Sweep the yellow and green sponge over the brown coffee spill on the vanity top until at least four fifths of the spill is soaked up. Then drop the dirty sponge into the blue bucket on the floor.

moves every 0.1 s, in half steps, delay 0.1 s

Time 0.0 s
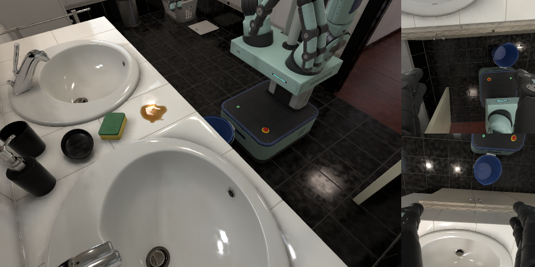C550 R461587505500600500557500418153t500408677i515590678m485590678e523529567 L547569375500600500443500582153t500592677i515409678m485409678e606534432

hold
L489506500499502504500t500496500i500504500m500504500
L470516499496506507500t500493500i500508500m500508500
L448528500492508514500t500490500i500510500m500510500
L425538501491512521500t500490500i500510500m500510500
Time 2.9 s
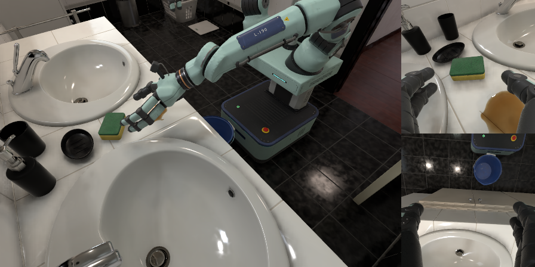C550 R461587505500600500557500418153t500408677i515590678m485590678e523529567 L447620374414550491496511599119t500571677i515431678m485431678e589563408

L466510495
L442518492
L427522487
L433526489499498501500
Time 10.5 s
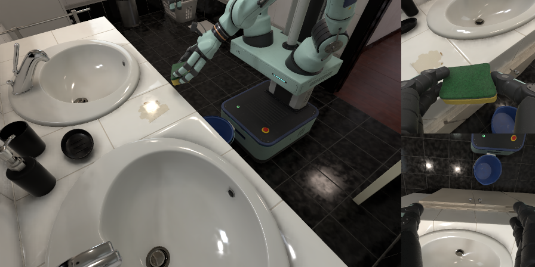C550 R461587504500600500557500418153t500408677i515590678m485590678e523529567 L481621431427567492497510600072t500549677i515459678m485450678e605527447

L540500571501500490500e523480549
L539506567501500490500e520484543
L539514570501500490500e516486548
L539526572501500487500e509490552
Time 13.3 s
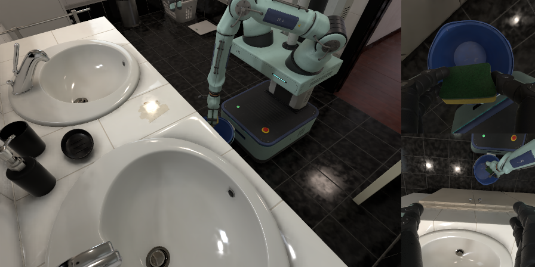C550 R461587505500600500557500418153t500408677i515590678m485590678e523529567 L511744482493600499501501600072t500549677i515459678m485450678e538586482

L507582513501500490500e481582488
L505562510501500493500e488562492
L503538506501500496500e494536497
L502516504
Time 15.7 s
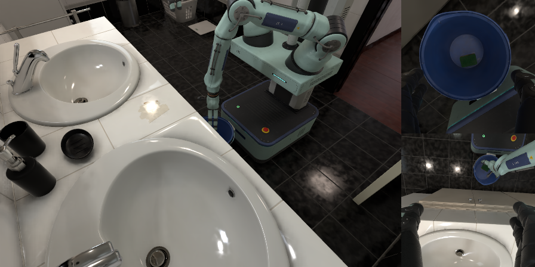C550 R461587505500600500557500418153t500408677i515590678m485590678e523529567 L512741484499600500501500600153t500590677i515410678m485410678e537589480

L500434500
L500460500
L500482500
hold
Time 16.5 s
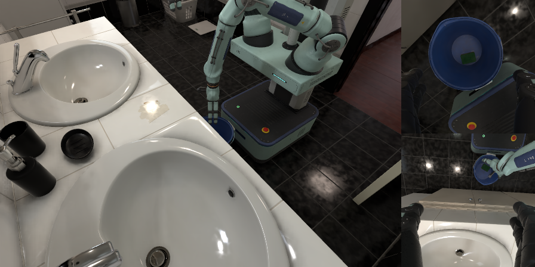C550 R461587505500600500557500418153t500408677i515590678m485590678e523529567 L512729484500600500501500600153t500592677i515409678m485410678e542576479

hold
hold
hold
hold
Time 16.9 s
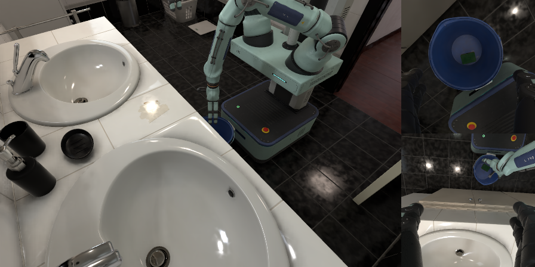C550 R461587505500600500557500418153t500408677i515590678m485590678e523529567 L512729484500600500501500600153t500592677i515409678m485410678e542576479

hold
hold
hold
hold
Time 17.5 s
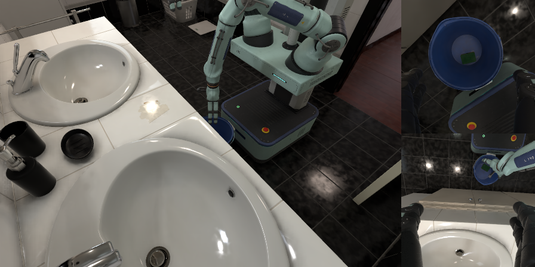C550 R461587505500600500557500418153t500408677i515590678m485590678e523529567 L512729484500600500501500600153t500592677i515409678m485410678e542576479

done
